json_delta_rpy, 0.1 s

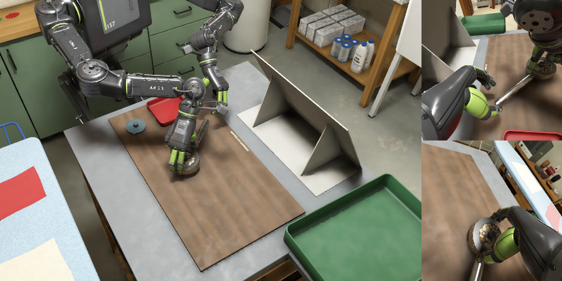R 624 -194 47, 0 0 -100, 31 -95 0, 84, tips 16 -2 125, 24 96 126, 6 97 125, -10 42 56, -22 41 51. L 542 -8 87, 5 -48 -88, -100 -10 0, 43, tips 15 -17 125, 23 -76 125, 6 -76 125, -10 -40 66, -21 -39 60. Base. Camera 1243 -719 1001, -47 49 -73, 72 69 0

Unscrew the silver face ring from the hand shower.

{"right": {"position": {"x": -8.6, "y": 3.1, "z": 0.5}, "rotation": {"roll": 0.1, "pitch": -0.1, "yaw": -2.9}, "grip": 0.72, "thumb": {"thumb_x": -0.9, "thumb_y": -0.1, "thumb_z": 0.1}, "little": {"little_x": -0.4, "little_y": 1.2, "little_z": 0.0}}, "left": {"position": {"x": 2.4, "y": -0.8, "z": -3.3}, "rotation": {"roll": -0.4, "pitch": 0.1, "yaw": 0.0}}}
